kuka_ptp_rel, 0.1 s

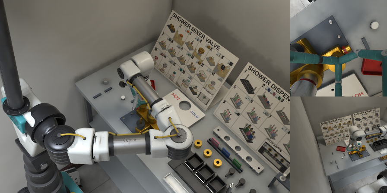R joints 98 44 -88 127 93 -92 57, 489 -110 61, 1 0 -100, 89 45 1, 0, tips 0 -4 165, 4 2 166, -4 2 166. Torso joints 287. Camera -202 -833 1417, 43 44 -79, 75 -66 4

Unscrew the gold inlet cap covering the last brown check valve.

PTP_REL {A1 -0.09, A2 0.31, A3 0.04, A4 -0.82, A5 -0.07, A6 -0.05, A7 -1.12}
GRIP(15.8)
